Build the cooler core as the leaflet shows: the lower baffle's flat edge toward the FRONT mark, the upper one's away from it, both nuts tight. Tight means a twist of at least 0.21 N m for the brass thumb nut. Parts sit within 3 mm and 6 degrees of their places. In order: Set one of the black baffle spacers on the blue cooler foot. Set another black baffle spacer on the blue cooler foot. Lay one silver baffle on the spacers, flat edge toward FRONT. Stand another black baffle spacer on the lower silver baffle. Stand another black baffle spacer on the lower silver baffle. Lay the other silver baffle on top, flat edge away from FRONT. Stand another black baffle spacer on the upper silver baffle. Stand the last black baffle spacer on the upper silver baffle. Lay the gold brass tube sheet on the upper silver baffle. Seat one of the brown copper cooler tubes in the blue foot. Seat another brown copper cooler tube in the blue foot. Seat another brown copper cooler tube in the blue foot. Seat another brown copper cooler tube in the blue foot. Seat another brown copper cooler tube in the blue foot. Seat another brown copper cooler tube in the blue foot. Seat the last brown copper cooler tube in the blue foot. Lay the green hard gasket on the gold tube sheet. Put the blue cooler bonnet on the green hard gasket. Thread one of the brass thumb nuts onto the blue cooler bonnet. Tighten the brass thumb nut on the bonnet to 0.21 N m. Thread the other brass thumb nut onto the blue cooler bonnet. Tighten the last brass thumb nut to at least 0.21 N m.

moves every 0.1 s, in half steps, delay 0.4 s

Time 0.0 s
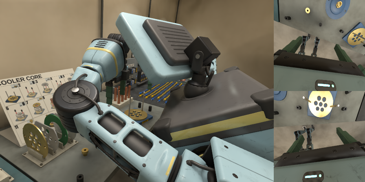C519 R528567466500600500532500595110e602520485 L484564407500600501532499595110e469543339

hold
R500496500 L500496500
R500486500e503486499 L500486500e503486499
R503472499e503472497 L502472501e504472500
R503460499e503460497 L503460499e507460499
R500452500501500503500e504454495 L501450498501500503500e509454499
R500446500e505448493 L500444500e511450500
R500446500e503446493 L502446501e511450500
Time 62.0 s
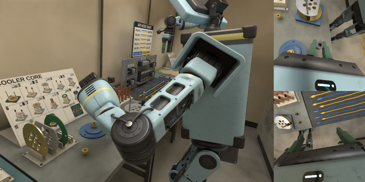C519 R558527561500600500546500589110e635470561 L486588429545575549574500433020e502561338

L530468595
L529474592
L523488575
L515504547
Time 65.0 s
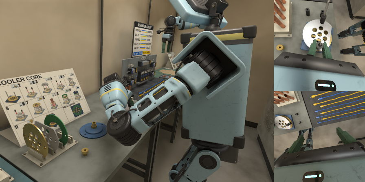C519 R558527561500600500546500589110e635470561 L500598472545573551574501433020e496577373

hold
L500500500498500499514
hold
L500500500500500500500
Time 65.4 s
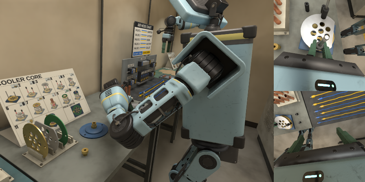C519 R558527561500600500546500589110e635470561 L500604472545573551574501433020e498579372

hold
L497494497
L489482489
L476466475500498500500
L464450457502494501500
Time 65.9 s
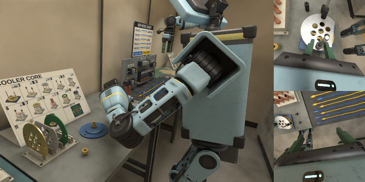C519 R558527561500600500546500589110e635470561 L500604472545574550574500433034e498579372

L454450444504486500500
L452464439508476501500
L453480440510468502500
L460492445510466502500
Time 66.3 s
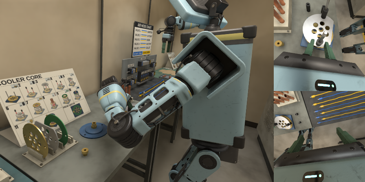C519 R558527561500600500546500589110e635470561 L497599468544574551575501434034e497577370

L463498448510464502500
L460498449512464503500
L460498449513466501500
L461500447511466500500
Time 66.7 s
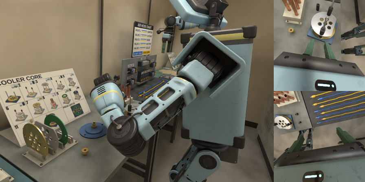C519 R558527561500600500546500589110e635470561 L486592455532571563586505450034e499572355

L462500445510464502500
L462498445510464502500
L462498445510464502500
L462498445512464503500
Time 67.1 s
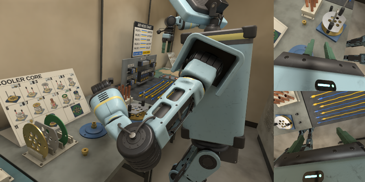C519 R558527561500600500546500589110e635470561 L478591444513565575596509475034e507568338

L460498445512466503500
L460498445510466502500
L461500443510464502500
L461500443510464502500
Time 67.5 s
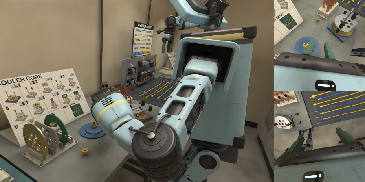C519 R558527561500600500546500589110e635470561 L470591432491559580599512502034e516560325

L461500443510464502500
L461498443510464502500
L462500441510464502500
L461502438512464503500
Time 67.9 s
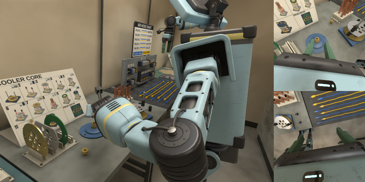C519 R558527561500600500546500589110e635470561 L461590419469552580595512529034e524551316

L462502439512464503500
L462502439510464502500
L462504439510464502500
L462506439510464502500
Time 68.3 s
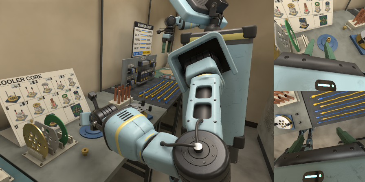C519 R558527561500600500546500589110e635470561 L453590406448545572584510554034e535556314

L461508443510466502500
L459510448510466502500
L458510461508472501500
L464512483504484500500
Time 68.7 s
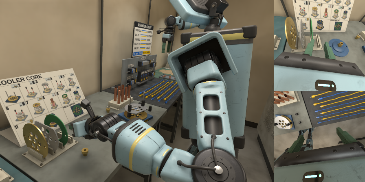C519 R558527561500600500546500589110e635470561 L444591393429539559566506575034e547568317

L475508498502494501500
hold
hold
hold
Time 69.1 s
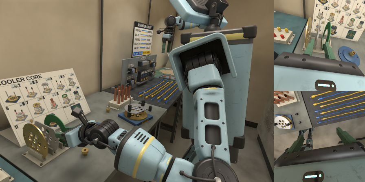C519 R558527561500600500546500589110e635470561 L436593383418535545548500588034e552580327

L500502500
L497502503
L480506511
L462514519500498500500
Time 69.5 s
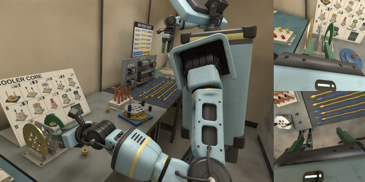C519 R558527561500600500546500589110e635470561 L433594383417534544547500588034e550582329

L457516521
L465514518
L481508509
L494502504
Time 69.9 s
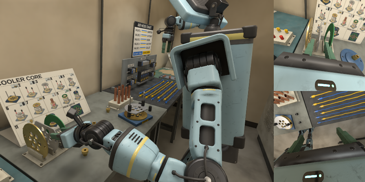C519 R558527561500600500546500589110e635470561 L431595384417534544547500588034e548583330

hold
hold
L500500500500500500466
hold
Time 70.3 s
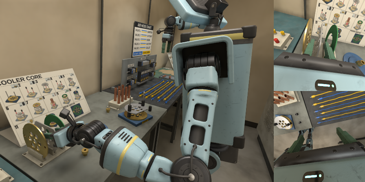C519 R558527561500600500546500589110e635470561 L424597387416534543546500589034e541585334

hold
hold
L501498498
L501486498
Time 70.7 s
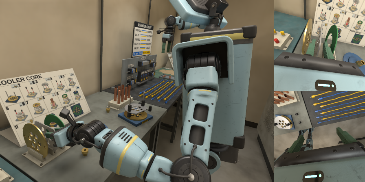C519 R558527561500600500546500589110e635470561 L424597388416534543546500589020e541586335

L500464500
L500432500500500500500e486492497
L500408500e480486492
L499392502e469478487
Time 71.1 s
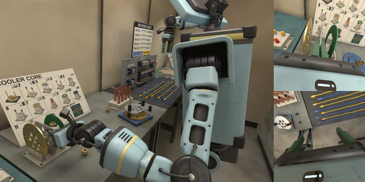C519 R558527561500600500546500589110e635470561 L424597387417534543546500589004e541585334

L499388502e462470482
L507390509502504496500e455460479
L514396523504510491500
L527424539503516482500
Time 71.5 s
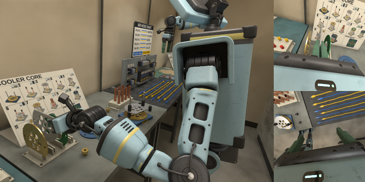C519 R558527561500600500546500589110e635470561 L424581387417535543546500589004e538583333

L537452552504522474500
L541480558505524472500
L542496561507524473500
L545502560506524470500
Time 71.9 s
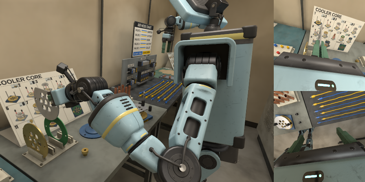C519 R558527561500600500546500589110e635470561 L427558391421539548550496586004e529575328

L543502559506524470500
L543502559506524470500
L545504558506524470500
L545502558506524470500
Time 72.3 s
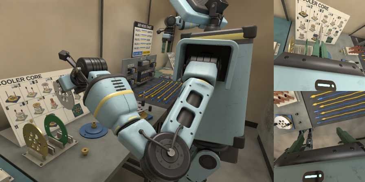C519 R558527561500600500546500589110e635470561 L436554404440551562562481576004e520565325

L545500558508524471500
L545498558508526471500
L546500556506526470500
L546500556506524470500
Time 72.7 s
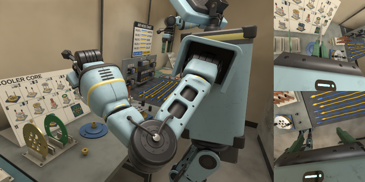C519 R558527561500600500546500589110e635470561 L446555417466560572568463563004e512559327

L544498555505524472500
L544498555505524472500
L544498555506524470500
L545498553506522470500
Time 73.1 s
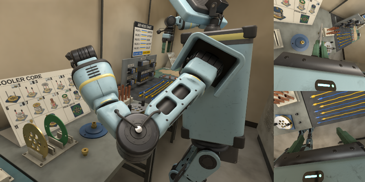C519 R558527561500600500546500589110e635470561 L456555429494561579568445548004e504559334

L545498553506522470500
L545502553506524470500
L544504551506524470500
L544504551506522470500
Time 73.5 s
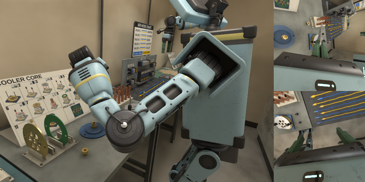C519 R558527561500600500546500589110e635470561 L465555441522556580562429533004e497563345

L543508552506524470500
L544512551506524470500
L542516550506522470500
L542522550506522470500
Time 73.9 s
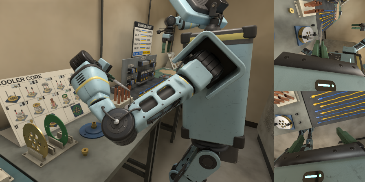C519 R558527561500600500546500589110e635470561 L475556452548545575549415520004e493567358

L542530550506524470500
L542540550506524470500
L540550549505524472500
L539562546505522472500
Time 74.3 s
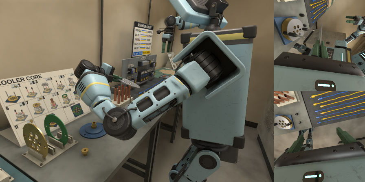C519 R558527561500600500546500589110e635470561 L485559464569529567531405509004e493573372

L533566542504518476500
L522556526502512484500
L511540511
L504522502
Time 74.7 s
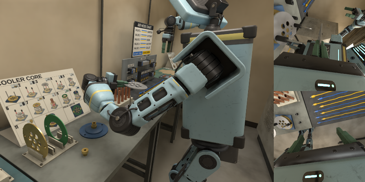C519 R558527561500600500546500589110e635470561 L493569474584509553510401501004e496579387

hold
hold
hold
L497502501499502497500
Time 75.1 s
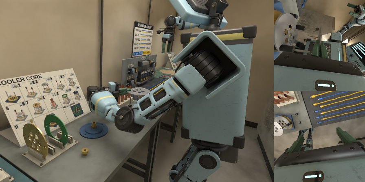C519 R558527561500600500546500589110e635470561 L498580479589500546500400499004e500582396

L497504501
L500508500
L500510500
L500514500
L500514500
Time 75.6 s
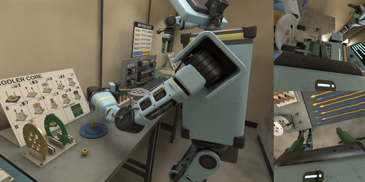C519 R558527561500600500546500589110e635470561 L497580479589500546500400500004e500582397

hold
hold
hold
hold
